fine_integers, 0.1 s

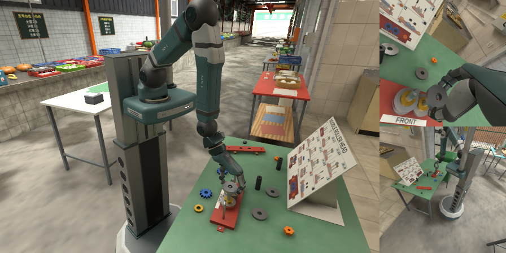R 479 16 119, 0 0 -100, 100 0 0, 49, tips 15 15 124, 24 79 125, 7 79 125. Base. Camera 795 -515 652, -64 64 -44, 70 71 1
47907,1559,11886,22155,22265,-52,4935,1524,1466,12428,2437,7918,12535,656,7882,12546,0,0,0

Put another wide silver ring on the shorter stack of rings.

47829,1621,9478,22156,22241,-63,3437,1626,2712,12252,2366,7247,12454,648,7281,12429,10,0,-2
